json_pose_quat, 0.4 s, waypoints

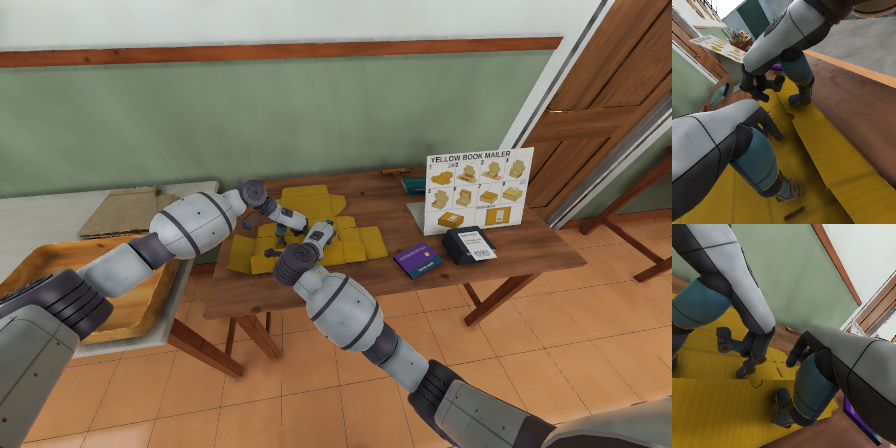R 675 -50 830, 34 -24 -91, 74 -53 41, 25, tips 24 27 132, 25 90 135, 8 54 93. L 721 55 803, 0 0 -100, 5 100 0, 52, tips 20 -8 154, 22 -107 155, 9 -54 93. Base. Head -9 47. Camera 182 -12 1460, 68 -10 -73, -15 -99 0
{"right": {"position": [0.675, -0.050, 0.830], "rotation": [0.187, 0.868, 0.449, 0.097], "gripper": 0.025, "thumb": [0.024, 0.027, 0.132], "index": [0.025, 0.090, 0.135], "middle": [0.008, 0.054, 0.093]}, "left": {"position": [0.721, 0.055, 0.803], "rotation": [0.001, 0.024, 1.000, -0.001], "gripper": 0.052, "thumb": [0.020, -0.008, 0.154], "index": [0.022, -0.107, 0.155], "middle": [0.009, -0.054, 0.093]}, "base": [0.000, 0.000, 0.000], "head": [-0.150, 0.822]}

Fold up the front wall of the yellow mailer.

{"right": {"position": [0.639, -0.050, 0.857], "rotation": [0.158, 0.838, 0.514, 0.094], "gripper": 0.027, "thumb": [0.027, 0.025, 0.134], "index": [0.025, 0.091, 0.135]}, "left": {"position": [0.722, 0.057, 0.791], "rotation": [-0.001, 0.028, 1.000, -0.001], "gripper": 0.037, "thumb": [0.022, -0.019, 0.153], "index": [0.022, -0.096, 0.155], "middle": [0.009, -0.054, 0.089]}}
